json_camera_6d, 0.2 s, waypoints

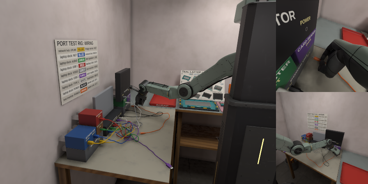R -20 127 1509, -37 89 28, 25 -19 95, 0, tips 22 46 129, 25 64 131, 8 54 76, -13 51 67. Base. Camera 545, 1 -96 -27
{"arm": {"position": [-0.020, 0.127, 1.509], "rotation": [-0.896, -0.416, 0.154, 0.252, -0.192, 0.949], "gripper": 0.000, "thumb": [0.022, 0.046, 0.129], "index": [0.025, 0.064, 0.131], "middle": [0.008, 0.054, 0.076], "ring": [-0.013, 0.051, 0.067]}, "base": [0.000, 0.000, 0.000]}

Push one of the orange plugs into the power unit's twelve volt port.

{"arm": {"position": [-0.027, 0.126, 1.510], "rotation": [-0.909, -0.397, 0.128, 0.219, -0.193, 0.957], "gripper": 0.000, "thumb": [0.023, 0.051, 0.126], "index": [0.026, 0.059, 0.128], "middle": [0.008, 0.054, 0.076], "ring": [-0.013, 0.051, 0.067]}, "base": [0.000, 0.000, 0.000]}
